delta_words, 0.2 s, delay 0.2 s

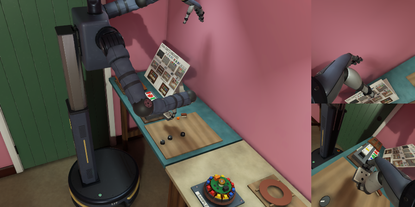R 108 949 1249, -10 99 3, -62 -9 78, 36, tips 15 21 124, 23 72 125, 6 73 125, -10 43 56, -22 42 51. L 237 482 1551, 0 100 0, -91 0 -41, 96, tips 15 12 123, 21 -106 124, 4 -106 125, -13 -107 122, -28 -104 102. Base. Camera 1853, 2 57 82, 100 -3 0

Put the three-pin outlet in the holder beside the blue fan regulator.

R left 54 down 1 away 57 ccw 35 tipleft 3 close 14t502523494i499487497m500489496r500500500l501499501 L right 0 tipaway 0 B500500500
